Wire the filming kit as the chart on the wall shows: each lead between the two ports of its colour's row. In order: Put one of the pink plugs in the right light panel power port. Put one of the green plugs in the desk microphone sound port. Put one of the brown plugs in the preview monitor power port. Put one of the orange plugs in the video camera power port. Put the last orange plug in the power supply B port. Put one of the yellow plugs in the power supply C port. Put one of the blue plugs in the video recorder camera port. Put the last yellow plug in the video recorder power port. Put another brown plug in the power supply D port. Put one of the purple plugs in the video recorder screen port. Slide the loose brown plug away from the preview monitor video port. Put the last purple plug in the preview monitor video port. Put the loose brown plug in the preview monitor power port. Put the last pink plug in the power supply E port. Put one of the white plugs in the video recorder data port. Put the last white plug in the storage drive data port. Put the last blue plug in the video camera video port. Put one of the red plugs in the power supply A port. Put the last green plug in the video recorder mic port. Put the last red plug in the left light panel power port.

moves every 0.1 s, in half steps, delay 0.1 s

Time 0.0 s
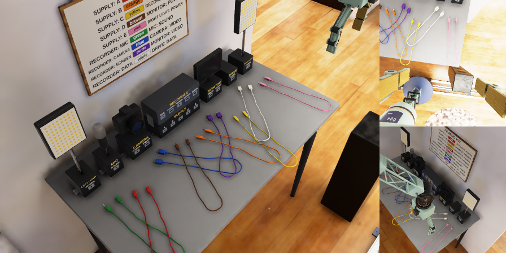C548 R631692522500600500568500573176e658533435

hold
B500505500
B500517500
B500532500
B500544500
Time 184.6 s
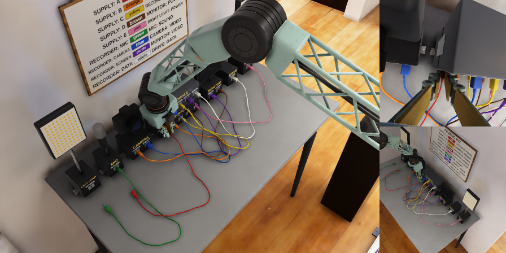C548 R465778493505595530566475571018e533615423

hold
hold
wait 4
R502500501
hold
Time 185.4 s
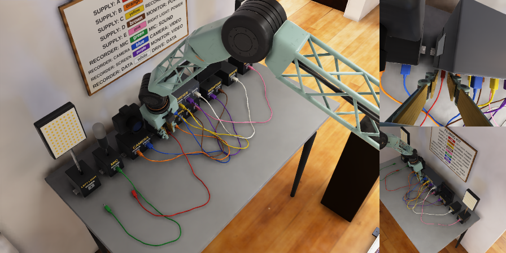C548 R465778493504595530566475571028e533615423

hold
hold
R504476493
R503456481
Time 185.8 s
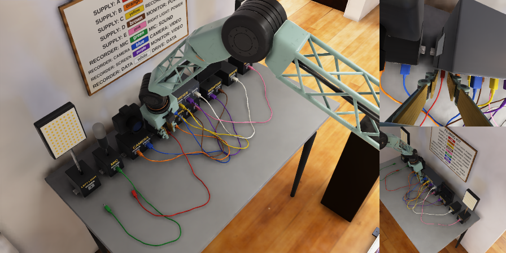C548 R465777493504595530566475571028e533614423

R486456451497502503500
R464476425495502503500
R450494408493502502500
R446500407493502505500
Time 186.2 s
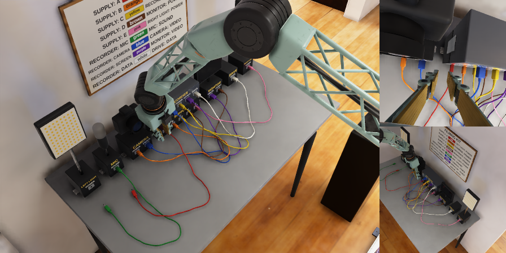C548 R460770480502596528567478571028e534607417

R444506408493500505500
R444506408492500506500
R443508407492502506500
R443508407492502506500
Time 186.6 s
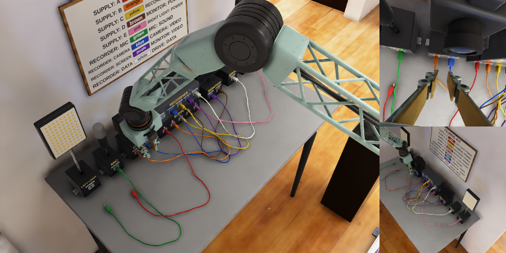C548 R448771460499597524569483571028e528607406

R443506404492500506500
R446506407492500506500
R444508408492500506500
R443508407491500508500
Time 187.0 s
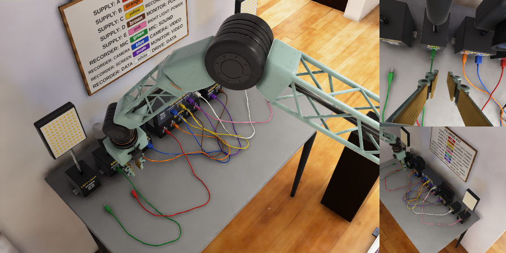C548 R434772436495598520570489571028e521610392

R444506408491500508500
R446504407494502508500
R446506409494502508500
R449508418492500506500
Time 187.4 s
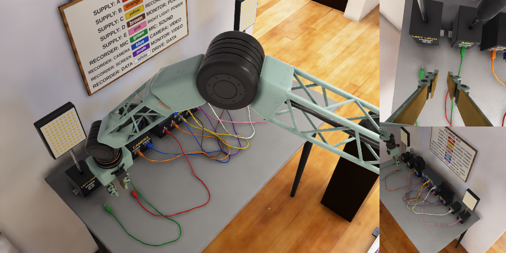C548 R423773418492598516571494570028e517612384

R462506436492500506500
R474504457
R487500478
hold
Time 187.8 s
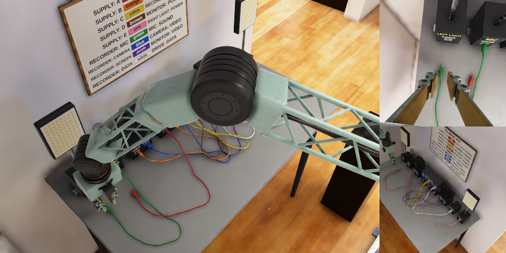C548 R415774405489598513572498570028e514616376

hold
hold
R500520503
R499542504
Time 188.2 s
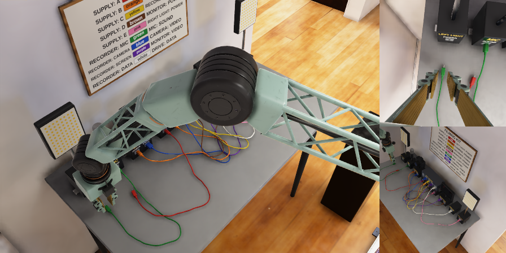C548 R415774406488598513571499570028e514616376

R498550506
R498540506
R497520503
R500510500
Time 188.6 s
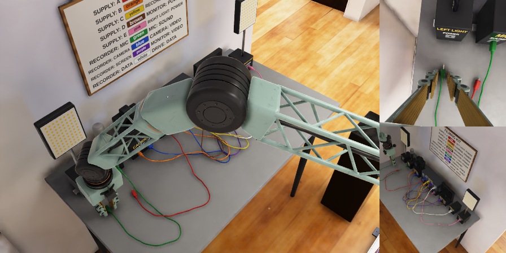C548 R415784407489599512571499570028e512622377

hold
R500498500499500502472
R500500500
R500500500500500500500
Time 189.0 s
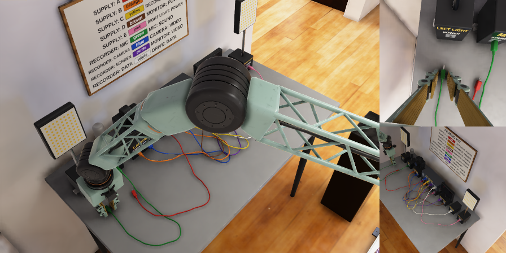C548 R415784407488599512571500570024e512623377

hold
hold
hold
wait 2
R503480505
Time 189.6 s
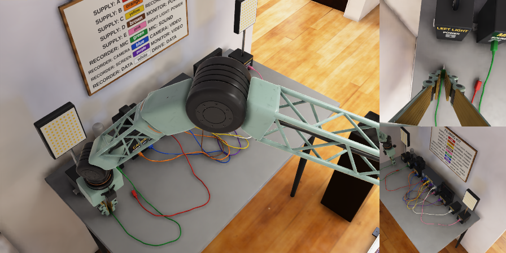C548 R415784407488599512571500570012e512623377

R510460513
R527454536500498500500
R543464560
R553472577
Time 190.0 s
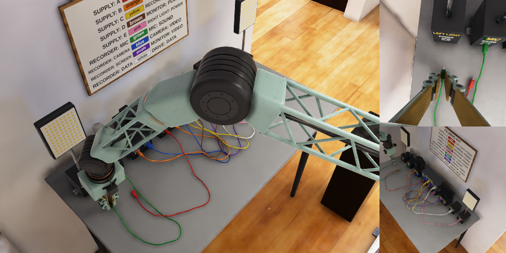C548 R417777410487598513571500570012e515616379

R556474582
R556480582500500497500
R558480580
R558478580
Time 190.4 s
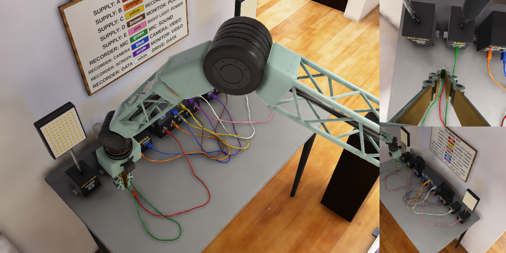C548 R431772430487598512570501571012e524605394

R556478582500498497500
R556480579
R556480579
R558478580
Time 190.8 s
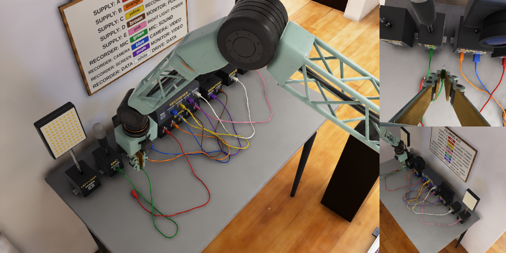C548 R442767446487598511569501572012e530601402

R558478583
R556480582501500498500
R556478579501498498500
R558478580
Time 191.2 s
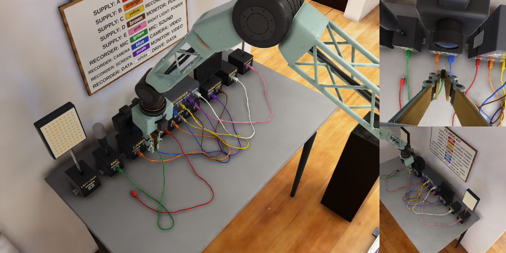C548 R455763464487599511569501572012e539596413

R555480581
R550482577
R543482570
R521488555501498498500
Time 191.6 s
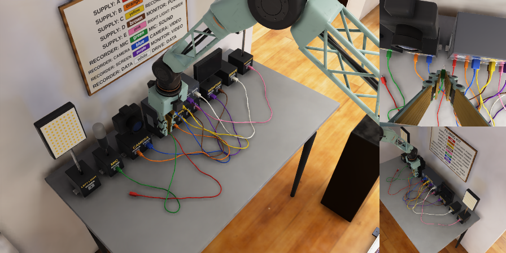C548 R467758481487599511569501573012e548592424

R500494540
R493500520503500497500
hold
hold
